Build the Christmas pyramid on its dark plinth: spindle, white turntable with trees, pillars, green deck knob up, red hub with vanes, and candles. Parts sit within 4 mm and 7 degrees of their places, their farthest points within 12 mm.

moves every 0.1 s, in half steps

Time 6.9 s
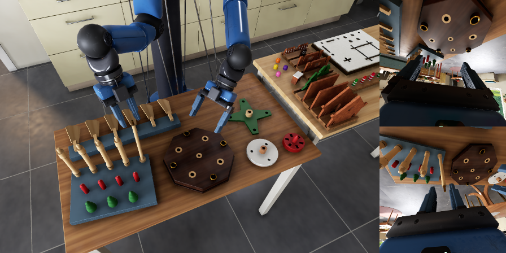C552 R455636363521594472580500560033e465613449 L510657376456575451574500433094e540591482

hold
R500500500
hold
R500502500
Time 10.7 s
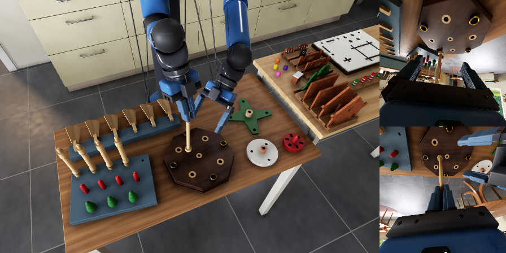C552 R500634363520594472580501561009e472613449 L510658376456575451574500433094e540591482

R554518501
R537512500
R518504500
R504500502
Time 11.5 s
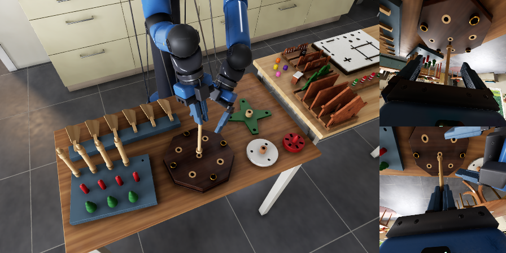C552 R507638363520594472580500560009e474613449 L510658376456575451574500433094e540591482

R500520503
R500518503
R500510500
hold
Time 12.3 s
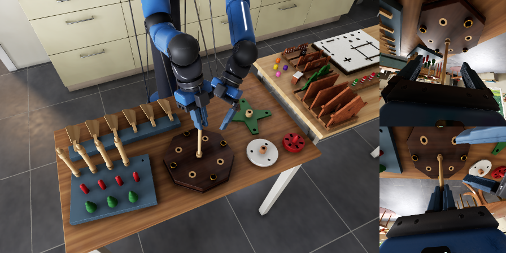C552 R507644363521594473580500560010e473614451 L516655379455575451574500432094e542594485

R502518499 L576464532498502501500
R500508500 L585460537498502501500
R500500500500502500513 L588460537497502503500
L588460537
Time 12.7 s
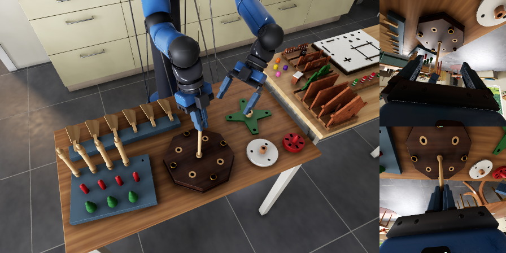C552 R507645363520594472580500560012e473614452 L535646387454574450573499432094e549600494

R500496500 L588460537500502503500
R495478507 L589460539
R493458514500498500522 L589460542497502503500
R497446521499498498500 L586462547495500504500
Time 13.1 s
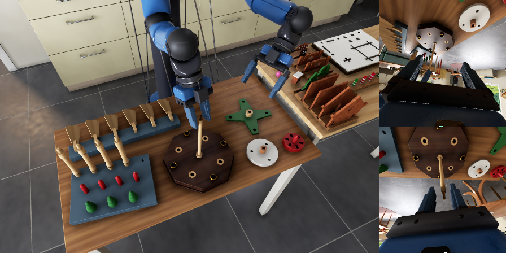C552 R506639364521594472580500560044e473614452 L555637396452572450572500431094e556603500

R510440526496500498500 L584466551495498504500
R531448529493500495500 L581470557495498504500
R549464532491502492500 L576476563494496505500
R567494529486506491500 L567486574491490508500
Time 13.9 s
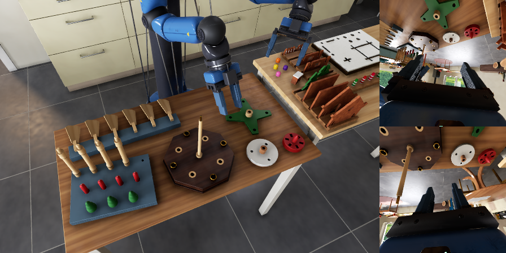C552 R532641375528583451586501551045e469615464 L579634427470570435591501458094e554612526

R569580503484510490500 L496526544523442490500
R569584501488508492500 L492526536527442492500
R569586501489506494500 L491524532530442495500
R568586499492504494500 L488524532528444499500
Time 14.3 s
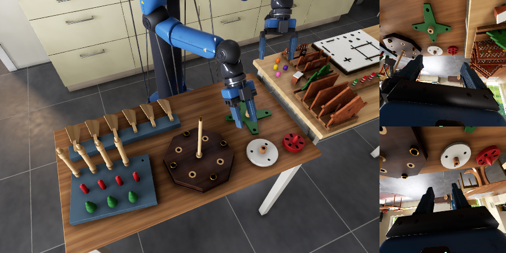C552 R547659375529576442589500546045e470615463 L577639434501583445600500502094e546614536

R565586499495504497500 L487524530528446502500
R558580497496502498500 L487518525524454503500
R551574498 L488512516517466504500
R538558498 L492506509511482504500
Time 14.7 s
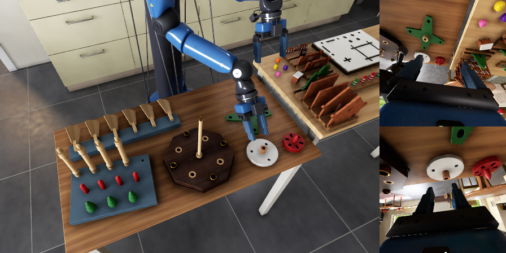C552 R559676374530574440590500545045e479614457 L574643439514591461595500532094e545614536

R527538498
R513518499 L500500500
R503504500500498500500
hold
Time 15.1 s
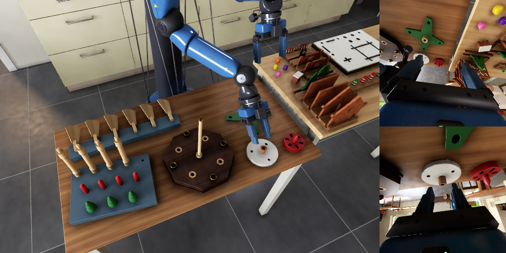C552 R562680374530574440589500545045e482613454 L574643439513591462595500532094e545614535

hold
R503512492
R508524482
R512528477
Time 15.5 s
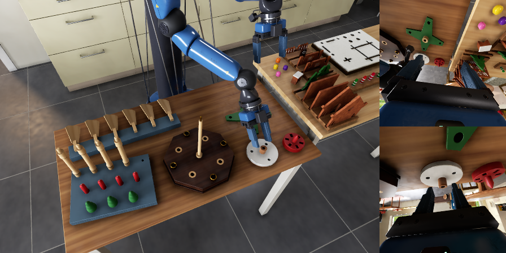C552 R563683372530574440589500545045e484613452 L574643439513591462595500532094e545614535

R512528477
R510524481
R508518485500500500460
R503510492500500500460
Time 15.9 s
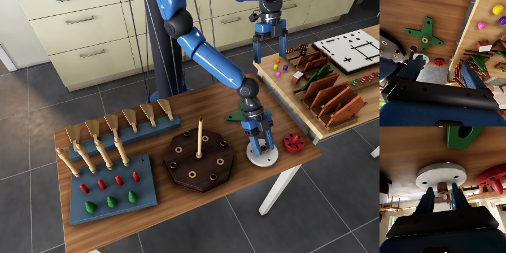C552 R565688367530574440589500545045e490611447 L574643439513591462595500532094e545614535

R502502499500500500460
R500498500500500500460
R500498500500500500471
hold
R500498500
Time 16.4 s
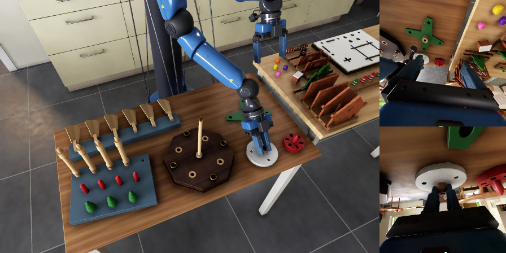C552 R565688367530574440589500545021e491610447 L574643439513591462595500532094e545614535

R500490500
R498478501
R496460501500498500500
R490442501499496498500
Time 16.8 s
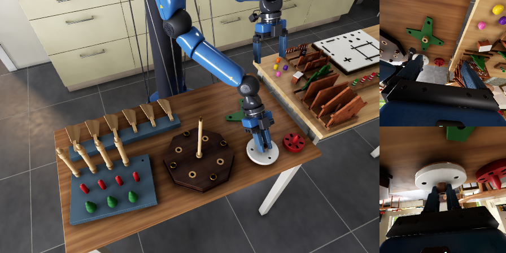C552 R565684367530575441589500546021e488611449 L574643439513591462595500532094e545614535

R480422499499492498500
R469410498499486498500
R463402497496482498500
R459400496496482498500
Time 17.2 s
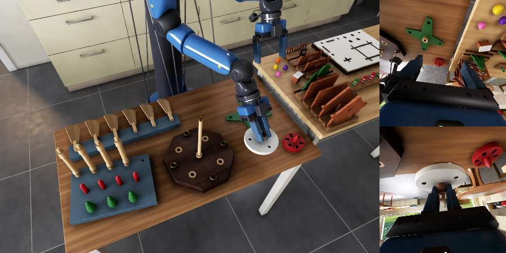C552 R559665367537573443584500554021e479614455 L574643439513591462595500532094e545614535

R456400496499478498500
R456400496499476498500
R455402494497472500500
R452404491498466501500
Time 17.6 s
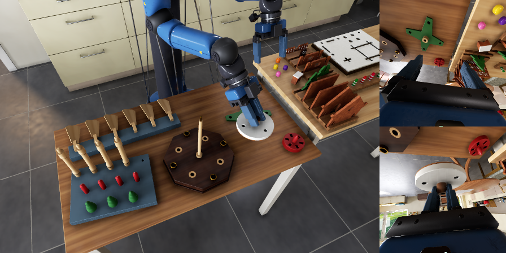C552 R549642366548572450572500569021e473614459 L574643439513591462595500532094e545614535

R447410491501458502500
R440418489501452502500
R426436488501446502500
R410456491503444503500
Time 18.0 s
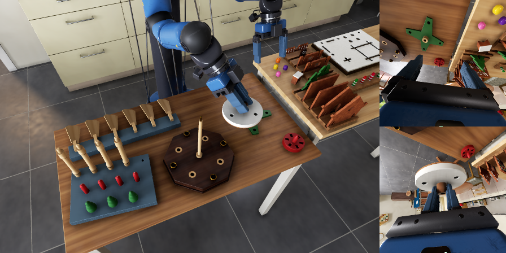C552 R535625365562573470543500590021e474614451 L574643439513591462595500532094e545614535

R408478495501450504500
R415496497500458503500
R435504498501470502500
R456506498501482502500
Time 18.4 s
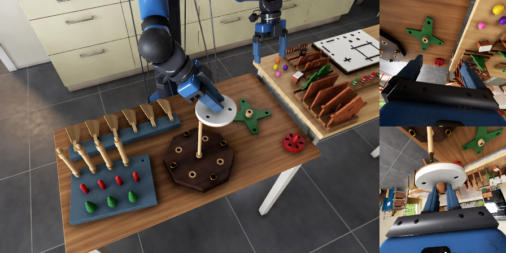C552 R517622364567574491512501599021e471612442 L574643439513591462595500532094e545614535

R479504500501490502500
R493502501
hold
R500500500
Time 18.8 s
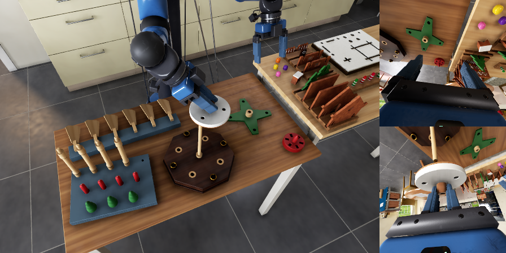C552 R515623364567574494508500600021e471612441 L574643439513591462595500532094e545614535

R497500500
R486502499
R472506498
R470512497
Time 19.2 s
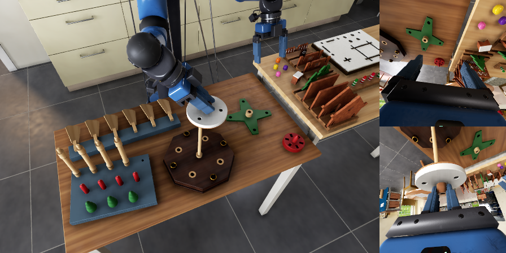C552 R512624364567574494508500600021e470612441 L574643439513591462595500532094e545614535

R477516498
R487518501
R496518501
R500520500
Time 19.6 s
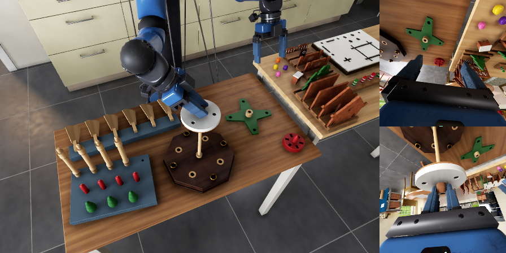C552 R508628364567574494508500600021e469612442 L574643439513591462595500532094e545614535

R502520499
hold
R498502501
hold
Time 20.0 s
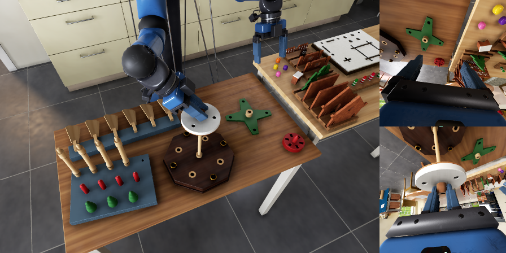C552 R508631364567574494508500600021e469612443 L574643439513591462595500532094e545614535

hold
hold
hold
R501498502
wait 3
R502500499
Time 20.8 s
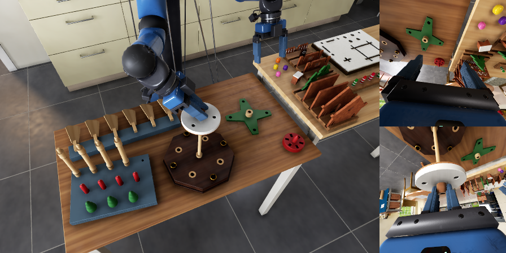C552 R509630364567574494508500600021e469612443 L574643439513591462595500532094e545614535

R502504499
R500508500
R500512500
R500508500
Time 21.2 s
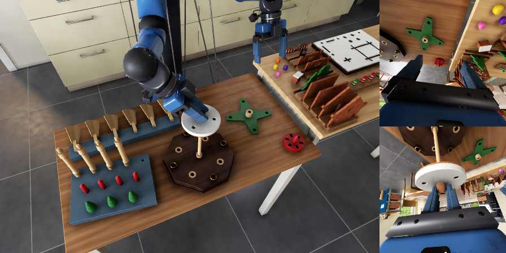C552 R509633364567574494508500600021e469612443 L574643439513591462595500532094e545614535

hold
hold
R500522500 L516486500497506500500
R500546500 L534472497493514498500
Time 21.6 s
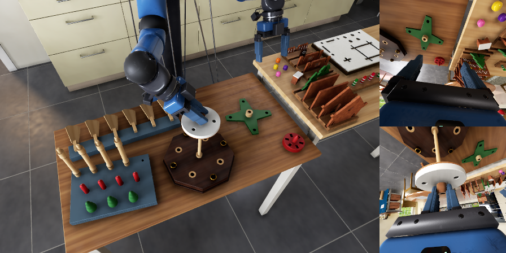C552 R509636364567574495508500600021e469612444 L576641439512591460596500529094e545614535

R498564501 L553458497490522498500
R498572501 L565446496490526498500
R498576501 L574438491487530498500
R498578501 L575436485487530498500
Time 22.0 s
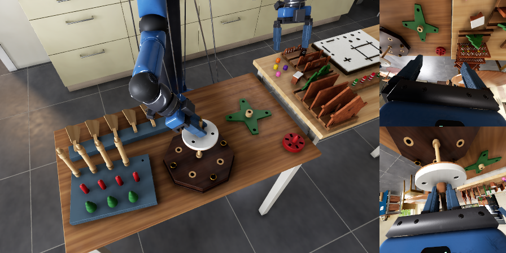C552 R509652364567574495508500600021e469613447 L591629438504587450600500508094e550613530

R499578498 L563440477490526498500
R499576498 L544446465494522500500
R497574500 L515462453500510500500
R497568500 L487480442506498500500
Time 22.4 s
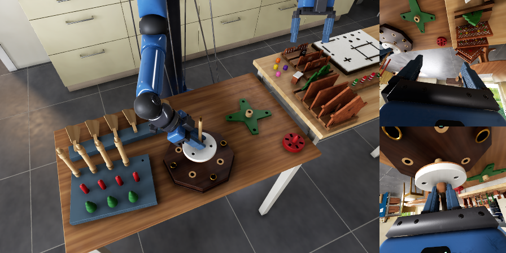C552 R508670364567574495508500600021e469613446 L598619429498585448600500496094e560609518

R497552500 L458500436513490499500
R498538501 L439512433516482500500
R498528501 L428520435516478500500
R500522500500500500514 L423526439516478500500
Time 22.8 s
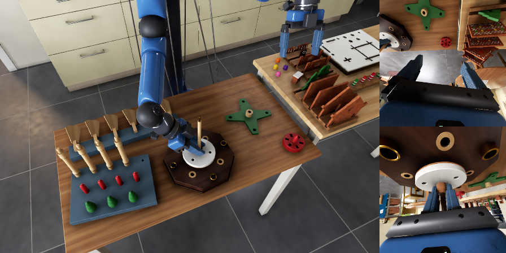C552 R508678364567574494508500600021e469612444 L584622414504591459600500510094e558606507

R500512500 L420530445515480502500
R496504501 L420534448513482502500
R486492502500502503500 L419536446510486502500
R474478501500504503522 L417538447510492502500
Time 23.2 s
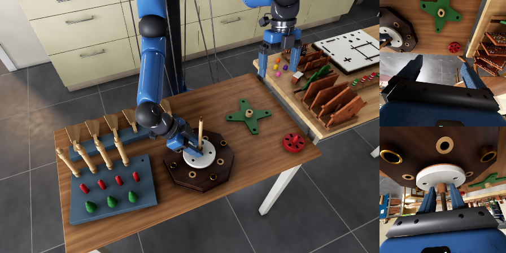C552 R506677364566575494509500600042e469612444 L566630402507595469598500522094e551602497

R463466497500510500500 L415540454507496502500
R459464496501520502500 L415542460504498502500
R458470489501536504500 L413544464504502502500
R459478477501550504500 L413546464501508502500
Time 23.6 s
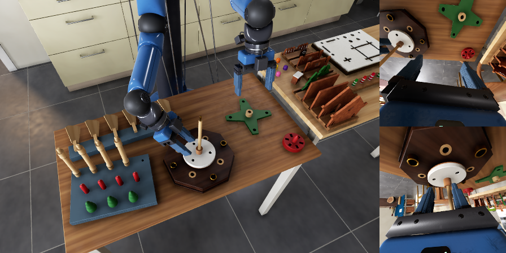C552 R497670362562576481530500595044e468614450 L547640393507596473598499522094e544597489

R455484470501556504500 L413548467498512501500
R452488463502560506500 L413552470497514500500
R449492457504562507500 L414554471497516500500
R449496454505560506500 L415552473496518501500
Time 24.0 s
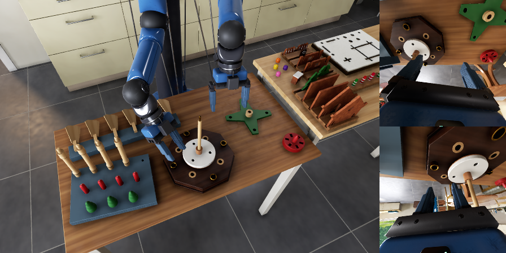C552 R486668353544579458569500572044e469614457 L528652386504596471599499511094e536592483

R450502451505560503500 L424546476496518501500
R452504451504556505500 L453530485
R471502470503534503500 L482510494498504501500
R492500491501512502500
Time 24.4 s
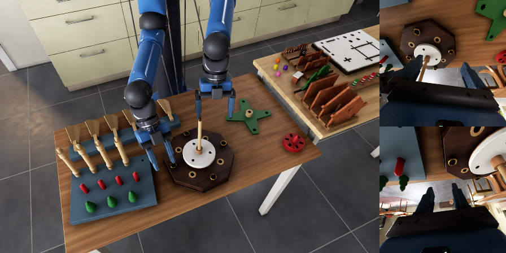C552 R478668344527581448589500547044e469614455 L519657384502595470600500505094e532588479

hold
R501498502
hold
hold
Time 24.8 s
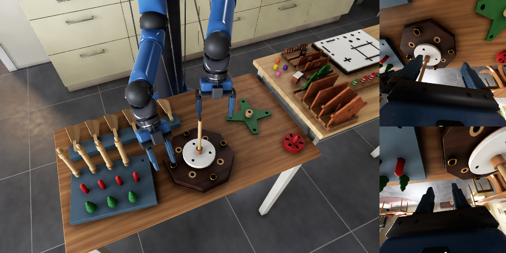C552 R478668345527581448589500546044e469614455 L519657384501595469600500505094e532588480

hold
R500502500
hold
hold
hold
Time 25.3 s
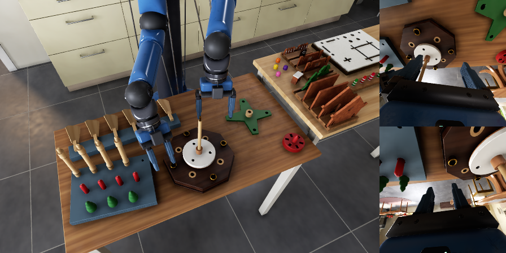C552 R478669345527581448589500546044e469614454 L519657384501595469600500505094e532588480

R489498494500516500500 L514506507503492500500
R480500486503532500500 L529514512506484500500
R468502475504544502500 L544522520511474501500
R456504467507552502500 L554526525515468502500
